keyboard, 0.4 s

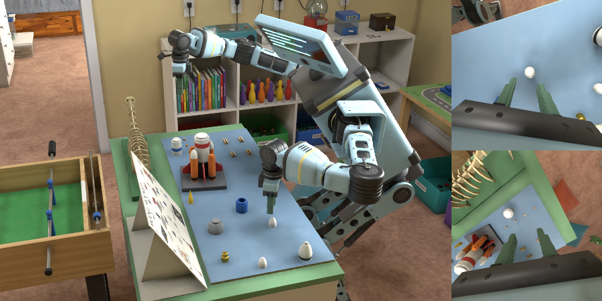R -184 825 2019, 0 100 0, 10 0 99, 42. L 151 1012 1449, 0 100 0, -21 0 -98, 42. Base. Camera 1096, 0 48 88, 100 0 0

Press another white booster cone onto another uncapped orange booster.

L> d4 f13 s6
